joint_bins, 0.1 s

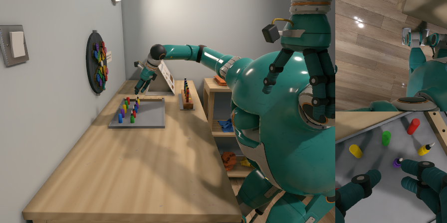R joints -14 94 52 123 -112 91 -23, 430 -523 118, 34 -41 -85, -60 -78 14, 23, tips 0 -21 146, 12 19 147, -12 20 146. L joints 170 105 -82 131 -35 116 -17, 242 285 309, 0 0 -100, 0 -100 0, 126, tips 0 75 145, 12 -74 147, -12 -74 147. Torso joints 361. Base. Camera 580 645 441, -23 -91 -35, -97 25 0

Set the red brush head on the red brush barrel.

129 142 121 115 147 124 129 47 128 128 128 128 128 128 128 128 128 128 128 128 128 128 128 128 255 128 128 128 128 128 128 128 128 128 128 128 128 128
